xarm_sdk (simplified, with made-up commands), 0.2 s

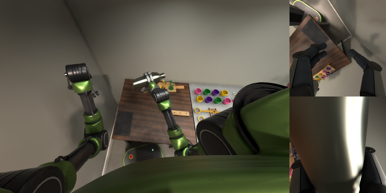R 591 -166 290, 99 10 0, 0 0 100, 35, tips 0 -36 143, 12 16 143, -12 17 143. L 536 199 322, 0 0 -100, 90 43 1, 56, tips 0 37 146, 12 -35 146, -12 -35 146. Base. Head -15 60. Camera 98 -19 885, 48 -13 -87, -27 -96 0
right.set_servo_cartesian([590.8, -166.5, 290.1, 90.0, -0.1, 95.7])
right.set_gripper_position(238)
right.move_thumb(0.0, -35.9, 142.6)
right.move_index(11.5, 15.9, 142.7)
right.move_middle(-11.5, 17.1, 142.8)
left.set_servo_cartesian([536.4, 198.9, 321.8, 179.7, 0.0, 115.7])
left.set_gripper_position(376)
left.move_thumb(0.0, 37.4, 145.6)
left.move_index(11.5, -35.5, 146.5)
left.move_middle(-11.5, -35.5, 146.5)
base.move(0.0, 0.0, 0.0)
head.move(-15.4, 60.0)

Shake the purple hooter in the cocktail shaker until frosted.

right.set_servo_cartesian([594.3, -217.4, 290.6, 90.2, 0.4, 90.2])
right.set_gripper_position(137)
right.move_thumb(0.0, -0.3, 131.7)
right.move_index(11.5, -9.4, 132.0)
right.move_middle(-11.5, -11.1, 130.3)
left.set_servo_cartesian([536.1, 201.5, 321.5, 179.8, 0.1, 115.7])
left.set_gripper_position(377)
left.move_thumb(0.0, 37.4, 144.9)
left.move_index(11.5, -36.4, 146.4)
left.move_middle(-11.5, -36.4, 146.4)
base.move(0.0, 0.2, 0.0)
